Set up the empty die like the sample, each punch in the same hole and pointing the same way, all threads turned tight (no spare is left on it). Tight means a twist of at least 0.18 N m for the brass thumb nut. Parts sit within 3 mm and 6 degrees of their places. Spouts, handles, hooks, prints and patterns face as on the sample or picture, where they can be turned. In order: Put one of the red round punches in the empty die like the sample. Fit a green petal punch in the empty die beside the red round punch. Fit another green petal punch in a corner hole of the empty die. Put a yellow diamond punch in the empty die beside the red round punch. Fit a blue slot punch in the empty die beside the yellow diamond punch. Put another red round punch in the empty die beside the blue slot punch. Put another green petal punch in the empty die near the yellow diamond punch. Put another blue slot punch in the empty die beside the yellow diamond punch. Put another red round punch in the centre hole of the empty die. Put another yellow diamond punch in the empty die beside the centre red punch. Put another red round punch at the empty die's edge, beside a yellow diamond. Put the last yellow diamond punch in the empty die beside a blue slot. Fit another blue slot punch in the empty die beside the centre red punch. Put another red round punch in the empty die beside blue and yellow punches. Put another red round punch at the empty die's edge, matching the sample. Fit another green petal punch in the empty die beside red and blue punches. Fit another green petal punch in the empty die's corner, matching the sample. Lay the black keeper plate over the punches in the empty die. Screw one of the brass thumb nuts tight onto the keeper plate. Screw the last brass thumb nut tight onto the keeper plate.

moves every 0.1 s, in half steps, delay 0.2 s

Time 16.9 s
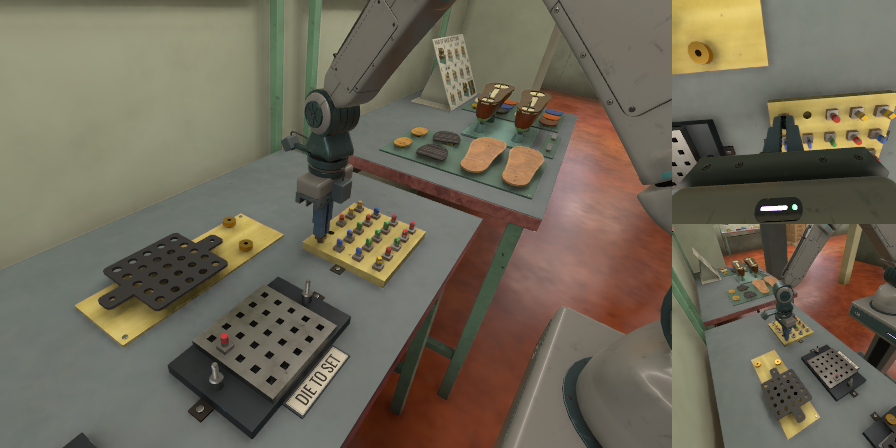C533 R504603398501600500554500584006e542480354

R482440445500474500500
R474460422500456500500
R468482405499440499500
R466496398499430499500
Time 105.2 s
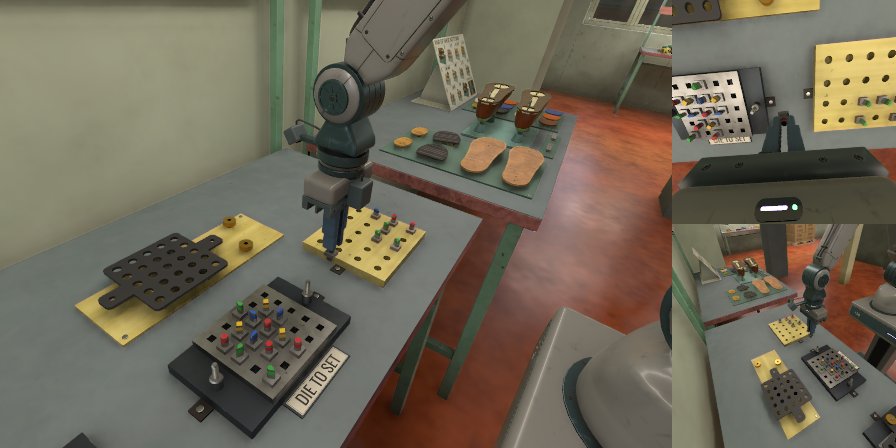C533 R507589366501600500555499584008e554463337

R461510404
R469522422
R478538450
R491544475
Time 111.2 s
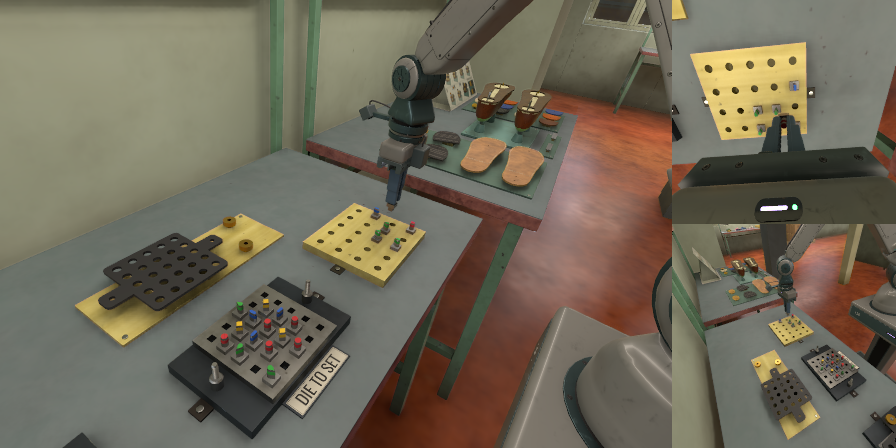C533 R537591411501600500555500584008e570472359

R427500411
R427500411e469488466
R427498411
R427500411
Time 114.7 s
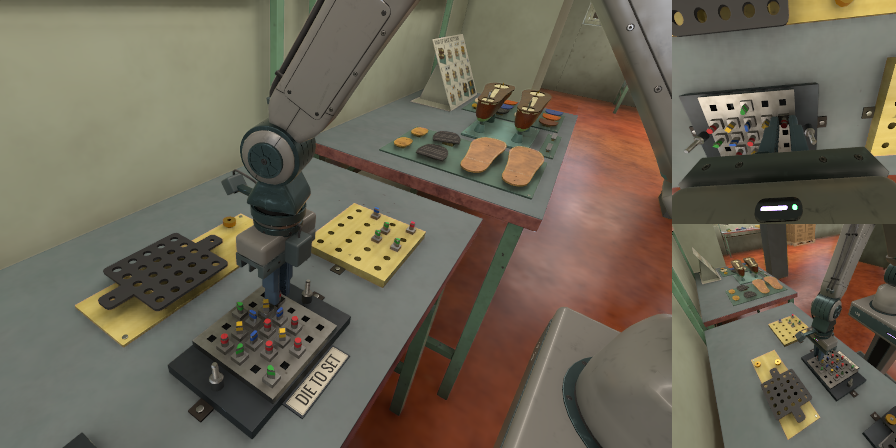C533 R489603353501600500554499584014e536472337

R506472505500500500508
R515458516
R531458534
R550472558
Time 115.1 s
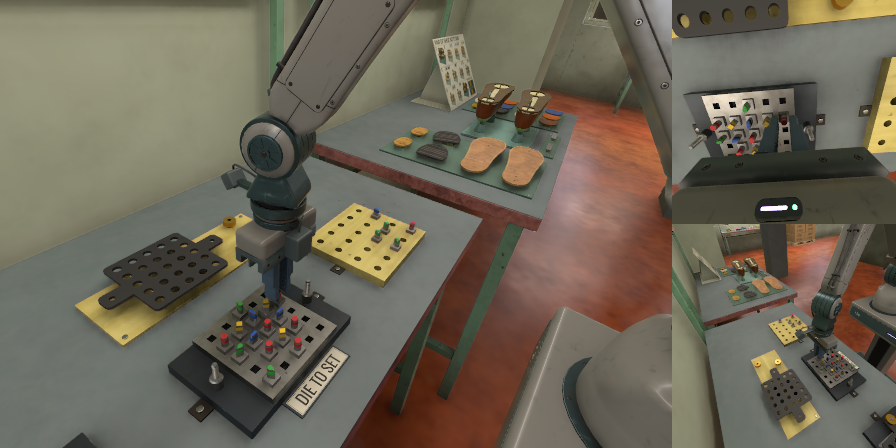C533 R489600354501600500554499584022e538471336

R567490578
R574500588
R576504589
R577504588
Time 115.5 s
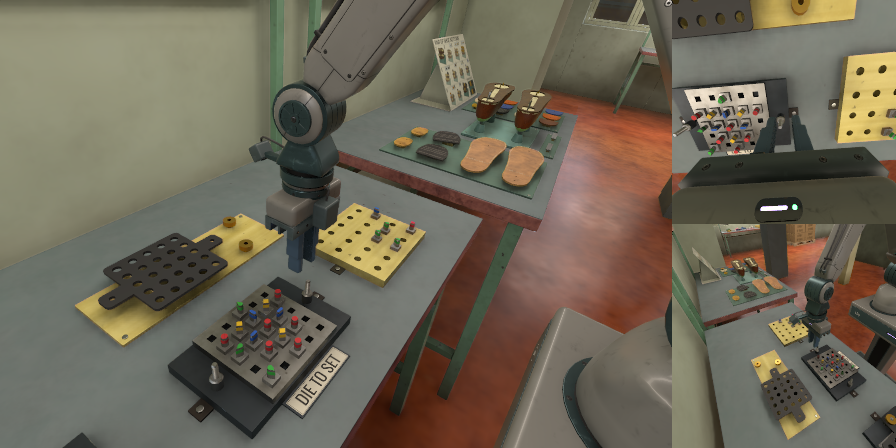C533 R499594364501600500554500584022e547467339

R577504588e547506543
R577504588e547510543
R574508585e543514542
R568516579
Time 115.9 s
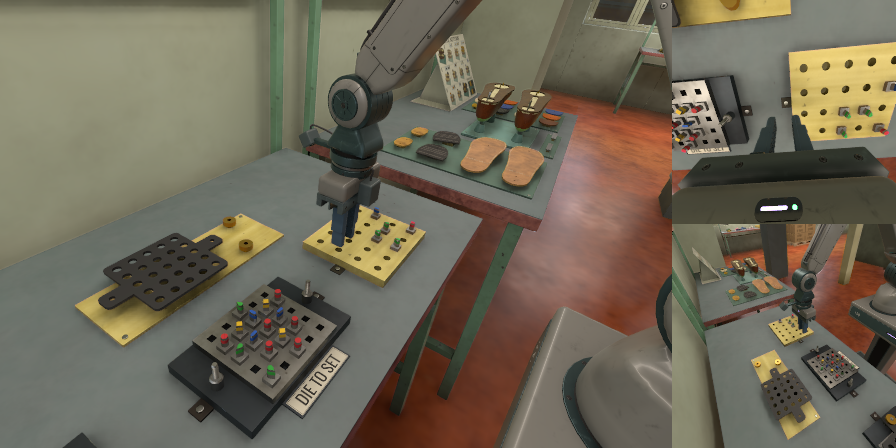C533 R515595383501600500554500584022e557468347

R556526566
R537540542
R519544520
R506538508
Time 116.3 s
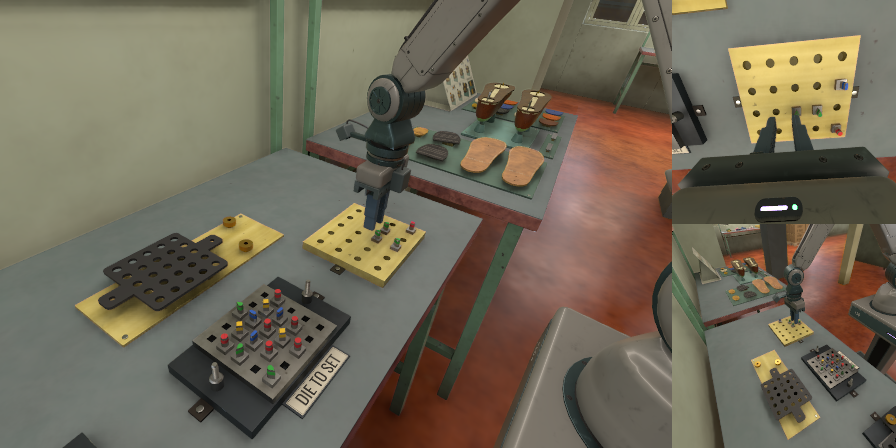C533 R529598399501600499554500584022e564471356

R501524501
hold
hold
hold
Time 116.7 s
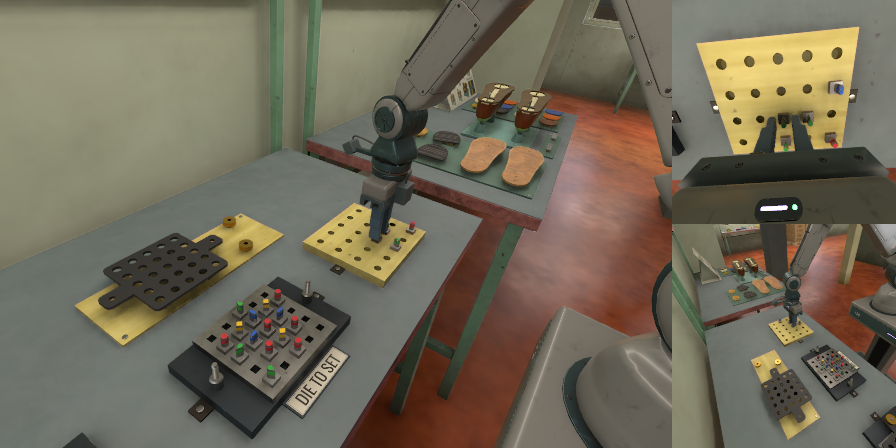C533 R532606402501600500554500584022e563476361

hold
R500500500500500500478
hold
hold
hold
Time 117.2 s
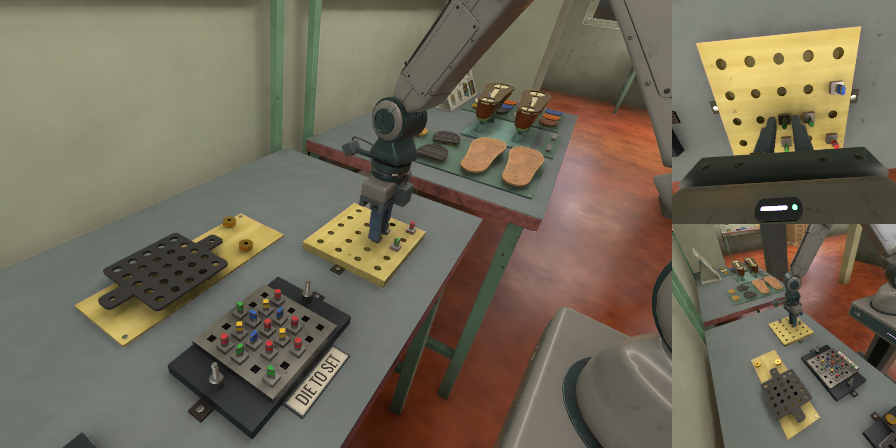C533 R532606402501600500554500584010e563476361

R500496500
R500486500
R500470500
R499452499
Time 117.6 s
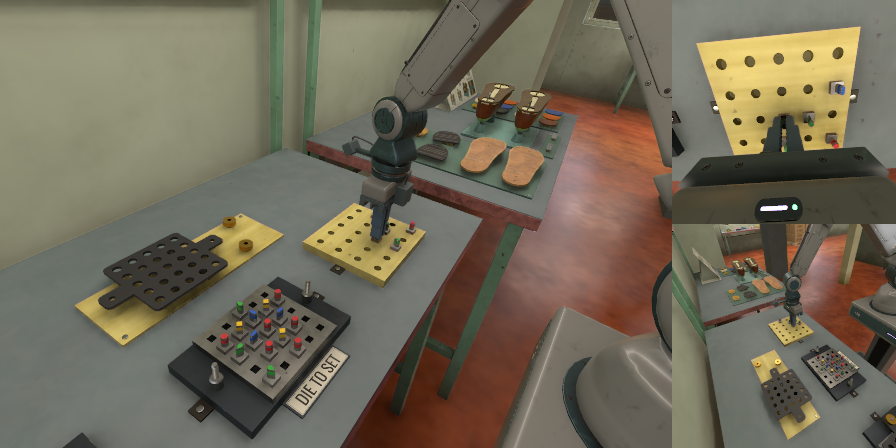C533 R532605402501600500554500584006e563476361

R491440489500508500500
R478436468500522500500
R461446445500540500500
R448468424500562500500
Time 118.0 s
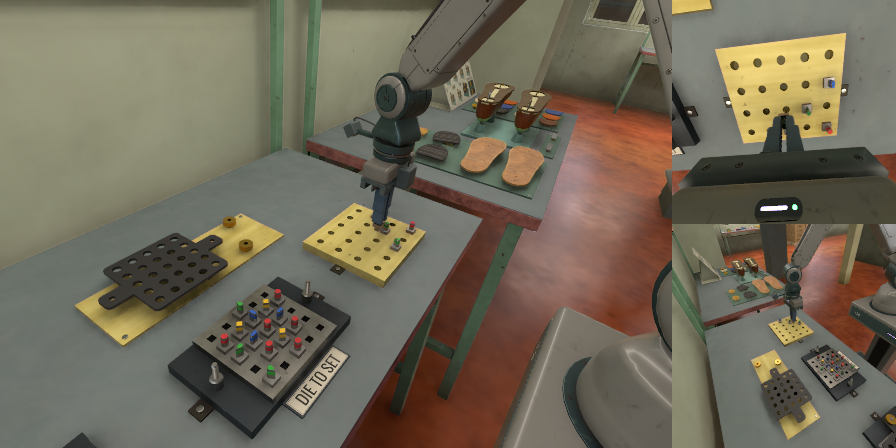C533 R531595400501600500558500581006e565471356

R439488413499578499500
R436498410499584499500
R437500409500584500500
R439500410499586501500
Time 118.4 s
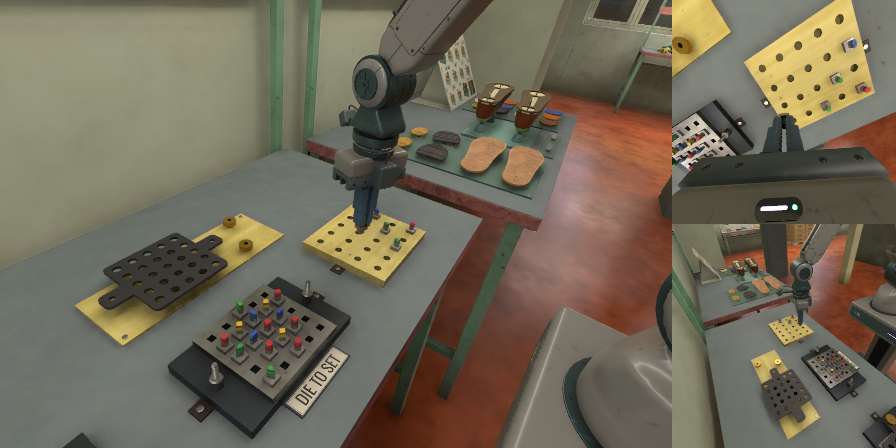C533 R519589384501600500588499547006e559464343

R439500410499586501500
R437500412500586500500
R439504413500580500500
R443512420500566500500
